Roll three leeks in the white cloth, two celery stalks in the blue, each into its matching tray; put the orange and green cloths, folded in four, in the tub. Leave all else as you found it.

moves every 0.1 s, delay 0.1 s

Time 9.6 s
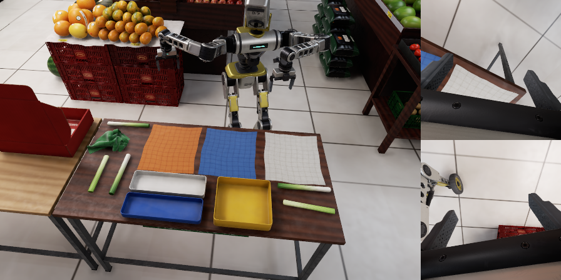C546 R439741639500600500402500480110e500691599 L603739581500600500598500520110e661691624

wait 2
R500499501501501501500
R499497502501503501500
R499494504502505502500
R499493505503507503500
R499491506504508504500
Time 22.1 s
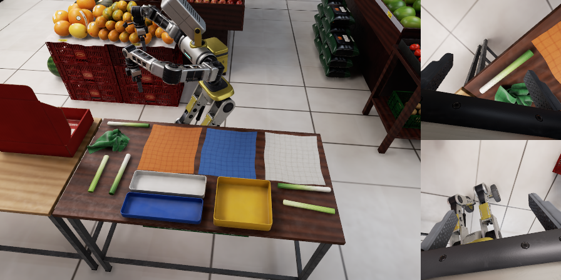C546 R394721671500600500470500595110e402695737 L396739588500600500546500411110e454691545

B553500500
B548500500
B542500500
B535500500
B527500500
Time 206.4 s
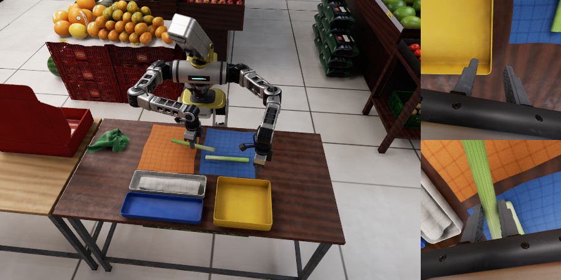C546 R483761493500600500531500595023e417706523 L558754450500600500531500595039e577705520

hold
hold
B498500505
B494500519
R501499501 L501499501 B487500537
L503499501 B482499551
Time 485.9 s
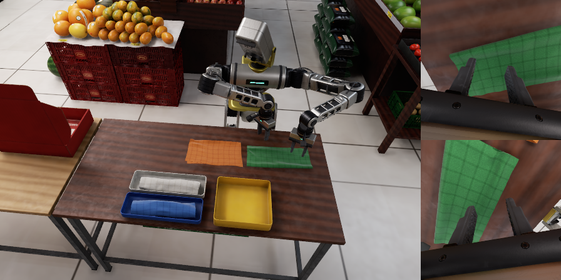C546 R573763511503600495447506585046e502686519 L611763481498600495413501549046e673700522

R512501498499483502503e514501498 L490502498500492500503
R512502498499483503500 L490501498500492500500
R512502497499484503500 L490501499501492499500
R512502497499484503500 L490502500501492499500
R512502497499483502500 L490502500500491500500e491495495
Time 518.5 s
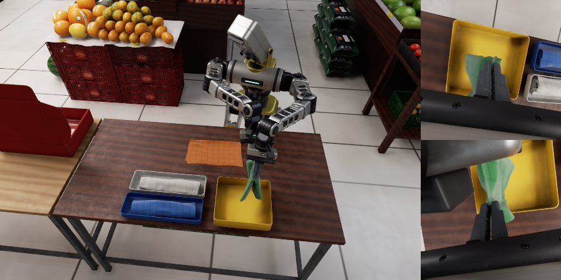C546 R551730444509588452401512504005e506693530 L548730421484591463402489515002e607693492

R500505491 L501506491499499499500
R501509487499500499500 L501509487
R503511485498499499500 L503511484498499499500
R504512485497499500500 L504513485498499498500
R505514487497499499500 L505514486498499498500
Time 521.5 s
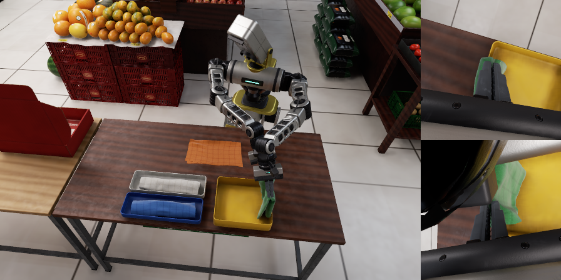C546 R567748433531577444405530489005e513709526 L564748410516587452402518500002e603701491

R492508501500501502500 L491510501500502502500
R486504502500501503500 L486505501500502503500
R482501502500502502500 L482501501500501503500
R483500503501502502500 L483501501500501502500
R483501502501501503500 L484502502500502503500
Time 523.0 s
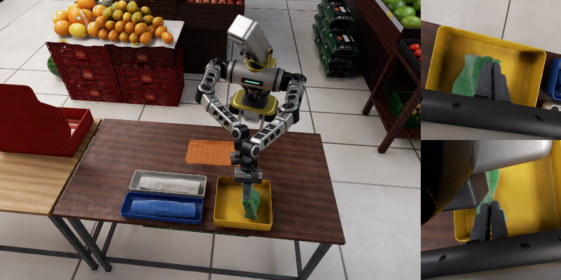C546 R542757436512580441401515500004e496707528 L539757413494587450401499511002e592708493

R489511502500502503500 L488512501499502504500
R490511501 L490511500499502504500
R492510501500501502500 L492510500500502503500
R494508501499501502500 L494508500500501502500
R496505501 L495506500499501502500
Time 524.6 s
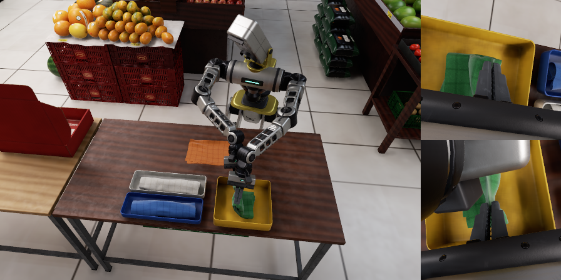C546 R533766437503580440400508505004e492709529 L531767414483585450402490517002e590715493

R489512501499502502500 L489513500499502504500
R489513502500502503500 L489513501499502504500
R489513502 L490513501498502503500
R489513502500501502500 L489513500498502503500
R489513502499502502500 L489513500499502503500
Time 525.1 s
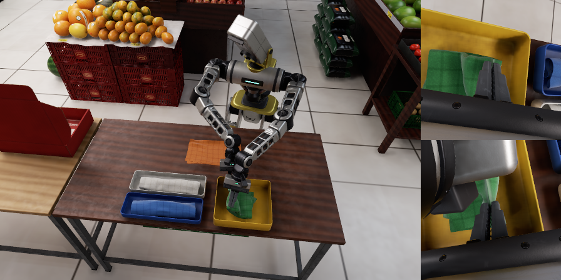C546 R527774437498580440400504508004e490712529 L525774414476582449403484521002e587720494

R490513501499502502500 L490514501499502503500
R491513501500502502500 L490513500498502503500
R492512502500502503500 L491513500498502503500
R493511502 L493511501499501503500
R495508501500501501500 L495508500499501502500
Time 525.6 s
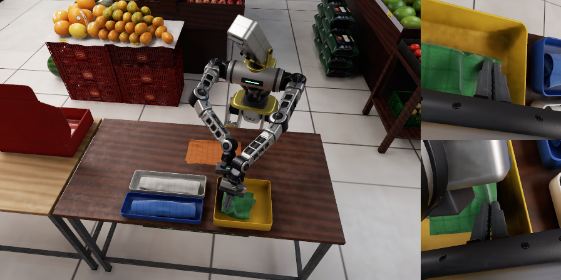C546 R522781438493579439401499511004e489714529 L519781415469580448405479524002e583725497

R496506501500501501500 L495506500
R498503501
L500502499500500501500
L501501499
hold
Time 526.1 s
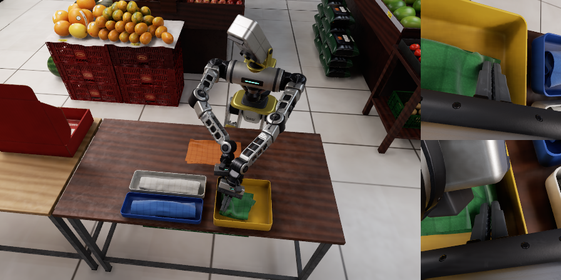C546 R520783438491579439401498512004e489715529 L518783415467579448406478525002e581727498

hold
R500500500500500500505 L500501499500500500510
L500501499500500500507
R500500500500500500507 L500501500500500500503
hold
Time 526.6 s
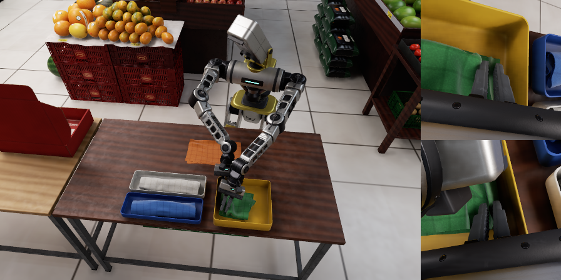C546 R520783438491579439401498512016e489715529 L518783415467579448406477525008e581727498

L500499500
hold
R500500500500500500508 L500500500499500500508
L500500500
hold
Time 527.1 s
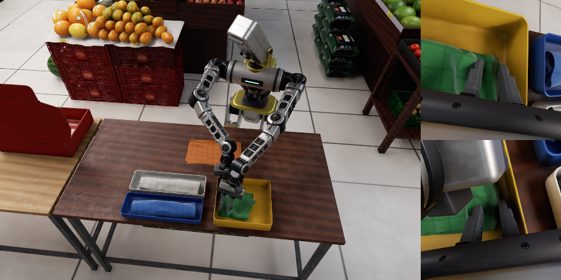C546 R520783438491579439401498512024e489715529 L518783415467579448406477525023e582727497

hold
hold
R501493503 L503493503501500499500
R501485507501499500503 L506485507502500499503
R501477512 L507477512503500499500e524476486
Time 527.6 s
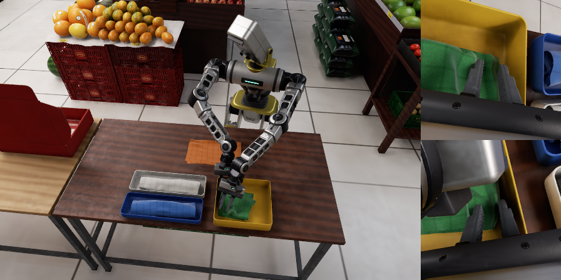C546 R520781439492579439401499512024e489714530 L519781415468579448406478525024e584725496

R502474515502500500500 L507474515504499498505e521472490
R502472517503500499503 L505472516504499498500
R502473518504500499506 L502473517505499498503
R501474519504500499500 L501473517505499498500
R502474521504499499503 L501474518505500498503
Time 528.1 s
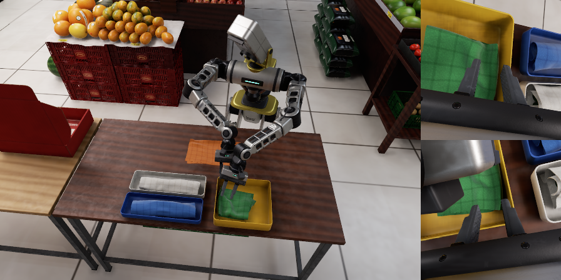C546 R521765449493582444401499511033e481701534 L521765425471584454405480522033e595710491

R502477523504499499500 L502477520505500498500
R502480526505500499503 L501480523506499498503
R500484529506500499500 L499483524506499498500
R498487531506500499503 L497487526506499497503
R496490532506500499500 L494490528506499497500
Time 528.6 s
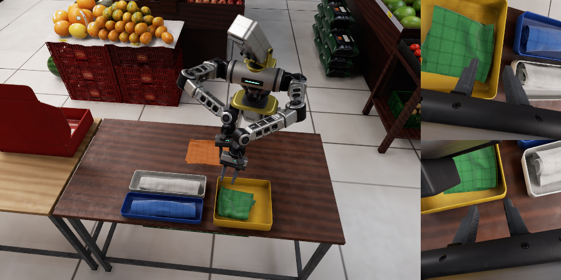C546 R522754464495587451401500510042e474693541 L521754437476590463404481519042e598702492

R494491531505500499500 L491491528506499498500
R494494529505500500500 L491494525506499498500
R494497526505500500500e490491512 L492496521505500498500
R496498520 L494498517503500498500
R497499514502500500503 L496499512502500499503
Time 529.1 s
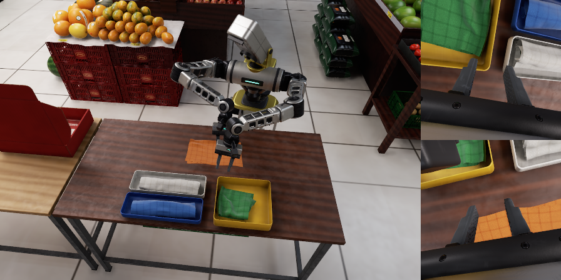C546 R519751479496591458400500510042e467688548 L517751450480593471403484516042e595698493

R498500507502500500500 L498500507
L499500502501500500500
R500500500
hold
hold
hold
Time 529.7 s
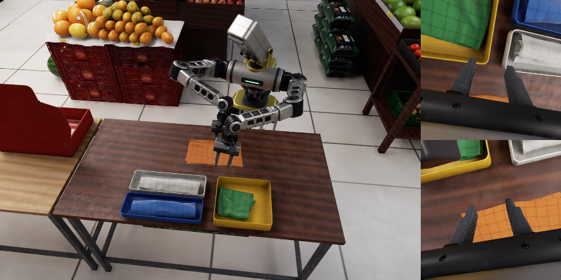C546 R518751481496591460400500510045e466688549 L516751452480594472403484516045e595698494

R499503508501500500500 L498503507501500499500
R497507516502500500500 L497507515502500498500
R495510523502501499500 L495510522503499497500
R495512527503501499500 L495513526503499497500
R495514529504500500500 L495515527503499497500
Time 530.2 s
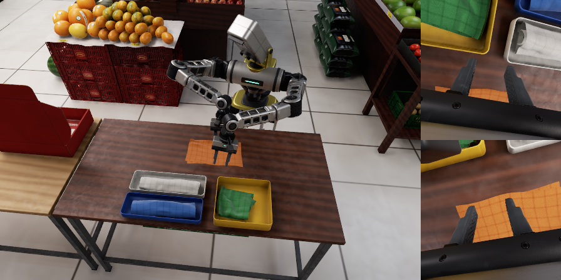C546 R517755489496592462401500511045e463689551 L515754459483595475402486514045e593698494

R495516528504500500500 L495516527504499497500
R495518527504500499500 L495517527504499496500
R495518527504500499500 L495518526504499496500
R496518527504500500500 L496519526504500497500
R497519526505500500500e493504506 L497519526504500497500
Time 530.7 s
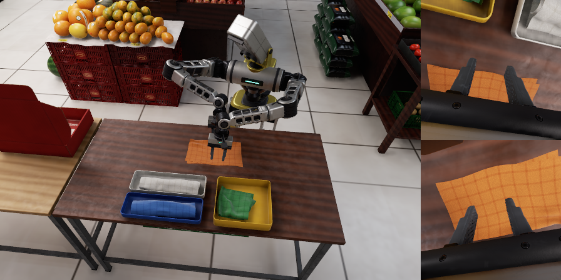C546 R514765505497595469401500511045e456693558 L512765475490598482401492512045e588701495

R497520526505500499500e494505506 L497520525503499496500
R497520525504500499500 L497520525503499496500
R497522523505500500500 L498522524504500496500
R498524520505500500500 L499524520503500496500
R499524514 L499524513502499497500
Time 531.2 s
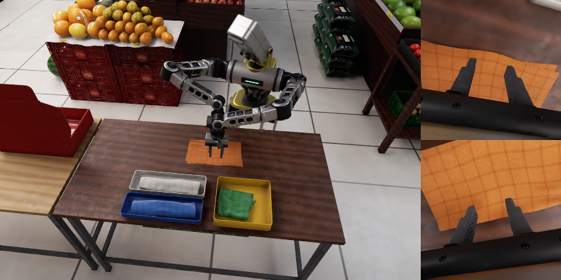C546 R512777518498597478401500511045e453697559 L511777488498599488401499511045e582706497

R499523507502500500500 L498522508
R499518503 L499518504501500500500
R500514501 L500514502
R500507500 L500507501
R500502500 L500502500
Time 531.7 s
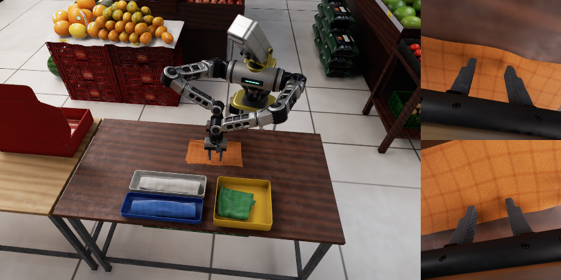C546 R512786521498598480401500511045e453702558 L510786491499599490401500510045e580711498

hold
hold
R498504500 L499504501
R496507500 L498507502
R497505501 L498506501
R499501501499500499497
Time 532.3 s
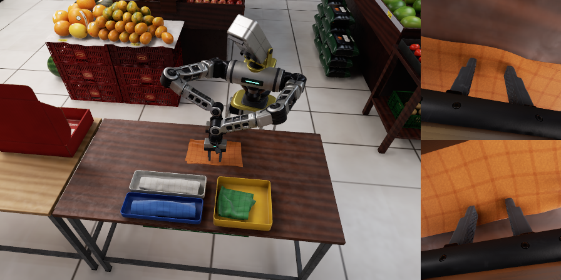C546 R511788521498598480401500511045e452704558 L510788491499599490401500510045e579712498

R501500500
R500500500500500500503 L500500501
hold
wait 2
R500501499
R500502499 L500502500
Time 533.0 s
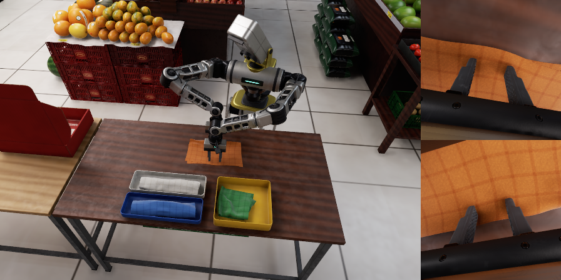C546 R511787521498598479401500511044e452704558 L510788491499599490401500510045e579712498

R500502500 L500503499
R500502500 L500503499
R500503500500500500493 L500503500500500499493
hold
hold
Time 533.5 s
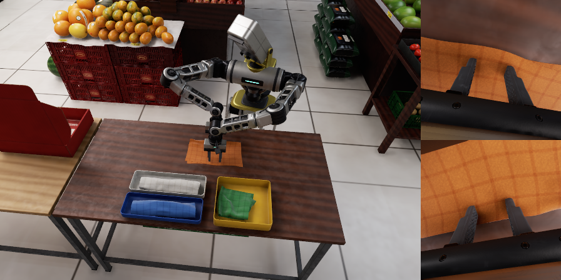C546 R511788520498598479401500511039e452704558 L510788491499599490401500510039e579713498

hold
R500502500501500500494 L500504500500500500494
hold
R500502500500500500497 L501503500500500500497
R500502500500500500490
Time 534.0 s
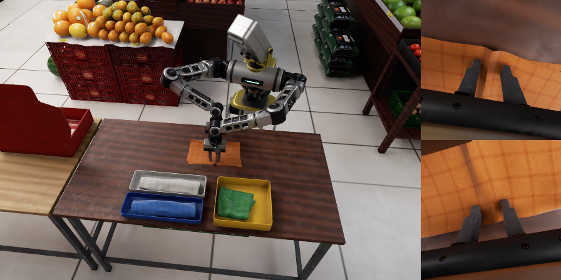C546 R511788520498598479401500511029e452704558 L509788491499599489401500510030e579713498

R500503500500500500496 L501503499500500500495
hold
L500503500
R500502501
R500502501501500500494 L500503499500500499493
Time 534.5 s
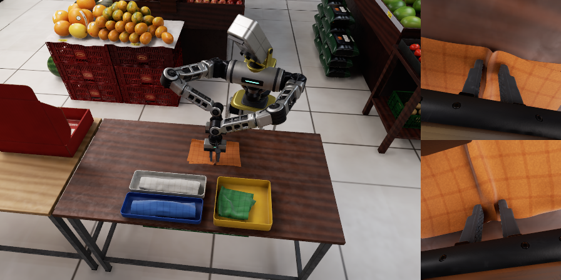C546 R511788520498598479401500511025e452704558 L509788491499599489400500510025e579713498

hold
hold
R499503500
R499503500500500500493 L500503500500500500494
hold
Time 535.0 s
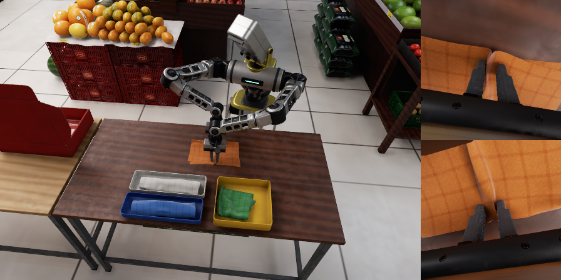C546 R511788520498598479401500511013e452704558 L509788491499599490401500510013e579713498

hold
hold
R500503501501500500495 L501504499500501500495
hold
L501503499
hold
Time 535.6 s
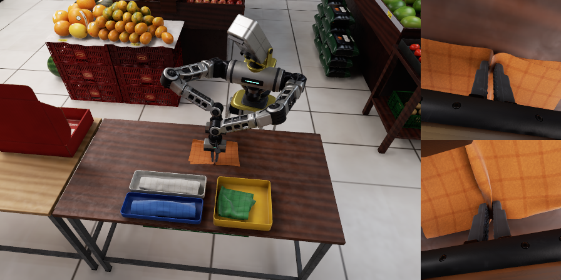C546 R511788520498598479401500511009e452704558 L509788492499599490401500511009e579713498

L501503499500500499495
L501504499500500499495
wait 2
L500503499
L500503499500499500490
hold
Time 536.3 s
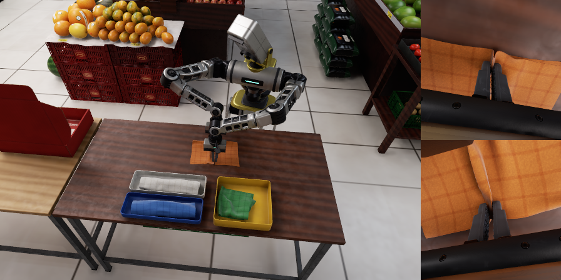C546 R511788520498598479401500511009e452704558 L509788492499599490401500511004e579713498

L501504499
hold
R500504501
L500503499
hold
hold
R500503501 L501504499
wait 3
L500503499
hold
L501504499
hold
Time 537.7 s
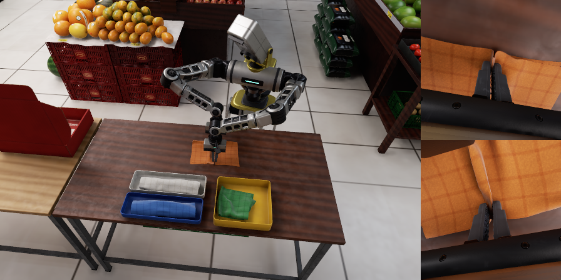C546 R511788520498598479401500511009e452704558 L509788492499599490401500510004e579713498

hold
R499504501
hold
hold
R500503501
hold
hold
hold
hold
hold
hold
R500504501
hold
hold
R499503501
hold
hold
hold
R500504501
hold
hold
hold
R500503502
hold
R500504501
hold
hold
hold
hold
hold
hold
R500503502
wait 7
